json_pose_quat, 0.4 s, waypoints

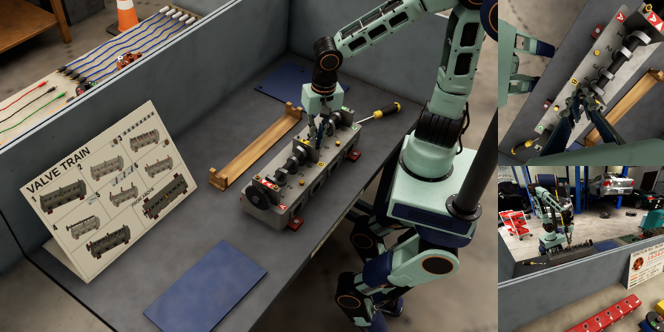R 335 66 173, -1 1 -100, 83 56 0, 9. Base. Camera 159 1109 1140, 24 -65 -72, -94 -34 0
{"arm": {"position": [0.335, 0.066, 0.173], "rotation": [0.007, -0.468, -0.883, -0.004], "gripper": 0.009}, "base": [0.000, 0.000, 0.000]}

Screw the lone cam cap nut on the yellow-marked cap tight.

{"arm": {"position": [0.336, 0.066, 0.173], "rotation": [0.002, -0.806, -0.592, 0.000], "gripper": 0.000}}
